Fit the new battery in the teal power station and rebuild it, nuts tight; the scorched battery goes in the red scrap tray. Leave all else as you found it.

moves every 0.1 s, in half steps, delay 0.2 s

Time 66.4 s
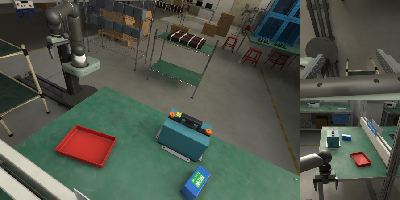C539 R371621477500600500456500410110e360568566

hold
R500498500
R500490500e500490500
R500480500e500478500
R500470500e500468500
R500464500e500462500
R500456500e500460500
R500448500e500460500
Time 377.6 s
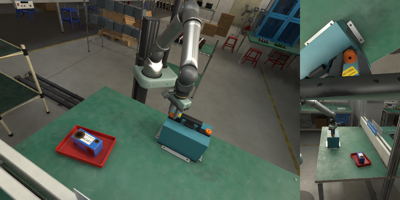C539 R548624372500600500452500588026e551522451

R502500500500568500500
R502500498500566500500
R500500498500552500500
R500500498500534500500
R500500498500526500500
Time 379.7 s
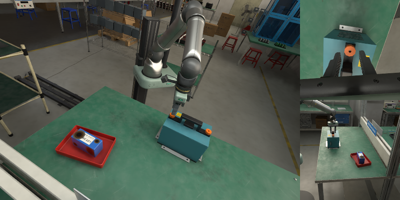C539 R548611372500600500522500598043e553518458

R490440565502500500532
R491460563
R494476546
R495486525500500500500
R498496510
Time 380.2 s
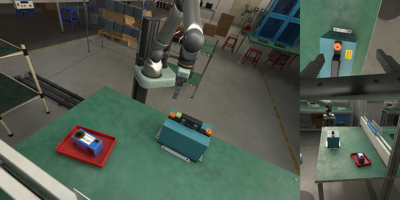C539 R545594386500600500522500598110e545510473

hold
hold
hold
hold
hold
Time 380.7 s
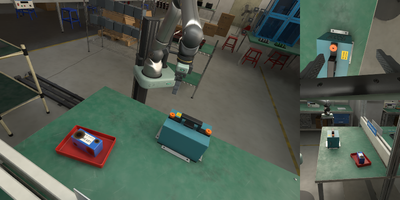C539 R545592389500600500522500598110e543508476

hold
hold
hold
hold
hold
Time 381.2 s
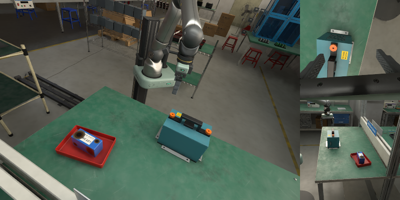C539 R545592389500600500522500598110e543509476

hold
hold
hold
hold
hold
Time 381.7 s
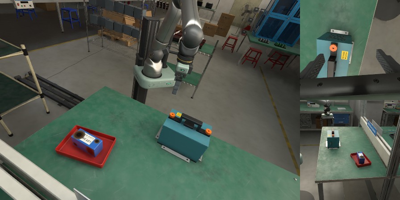C539 R545592389500600500522500598110e543509476

done
